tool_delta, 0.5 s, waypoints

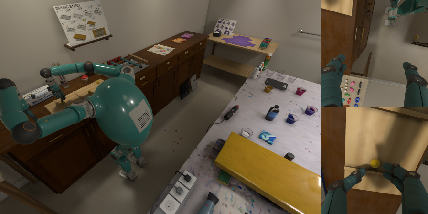R -822 804 986, 0 100 0, 90 0 -43, 38, tips 0 -28 146, 12 27 147, -12 27 147. L -753 664 625, -1 100 1, 88 1 -48, 126, tips 0 75 145, 12 -74 146, -12 -74 147. Base. Camera 1007, 0 67 74, 100 0 0

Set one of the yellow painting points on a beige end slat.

R503499541500500500501t500500500i500500500m500500500 L500500500i500500500 B500500500
